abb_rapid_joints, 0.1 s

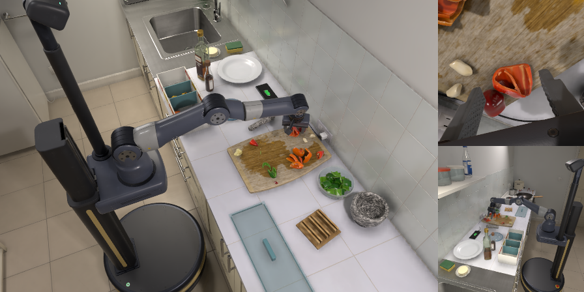R joints 9 79 15 14 77 -68, 778 -60 66, 18 21 -96, -83 55 -4, 65. Torso joints 580. Base. Camera 118 -925 1226, 21 60 -77, 93 -37 -4
MoveAbsJ [9.0,78.8,15.3,14.1,77.5,-67.9], vmax, fine, tool0;
g_MoveTo 65.3;
Set_torso [580.0];
Set_base [0.0,0.0,0.0];

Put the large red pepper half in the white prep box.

MoveAbsJ [8.5,81.5,13.4,14.1,76.5,-67.5], vmax, fine, tool0;
